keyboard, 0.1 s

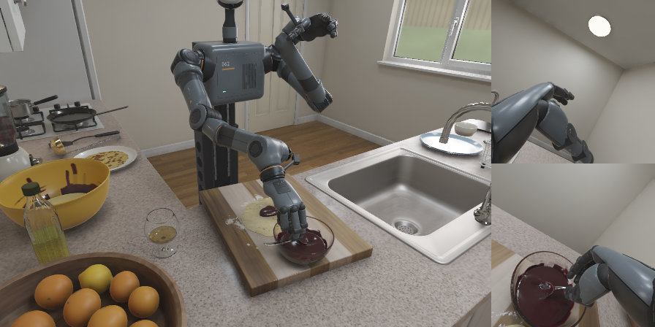R 123 496 617, 12 97 -19, 31 -22 -92, 15, tips 17 31 124, 25 63 125, 6 63 124, -13 40 66. L 182 54 966, -39 21 -90, -82 35 44, 96, tips 17 13 122, 29 -106 124, 6 -107 125, -18 -107 121. Camera 602, 0 45 90, 100 -1 0

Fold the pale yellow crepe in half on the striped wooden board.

R> d1 r15 w4 k1 q2 l1 x1
